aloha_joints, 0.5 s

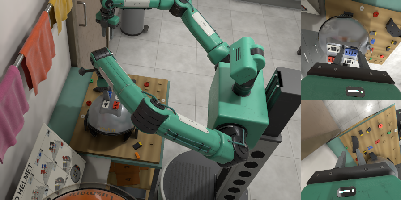R joints 120 36 -111 65 -67 98 -47, 704 -323 307, -1 1 -100, -96 28 1, 33. L joints 124 11 -118 75 -46 86 54, 618 27 265, -14 0 -99, 4 -100 0, 45. Torso joints 505. Base. Camera 388 966 1350, 3 -66 -75, -98 -15 10
[2.159, 0.197, -2.061, 1.311, -0.808, 1.503, 0.949, 0.41, 2.090, 0.628, -1.941, 1.142, -1.167, 1.702, -0.828, 0.30, 0.505, 0.000, 0.000, 0.000]

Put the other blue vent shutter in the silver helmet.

[2.172, 0.197, -2.052, 1.296, -0.800, 1.527, 0.944, 0.41, 2.098, 0.648, -1.942, 1.216, -1.169, 1.668, -0.727, 0.36, 0.505, 0.000, 0.000, 0.000]
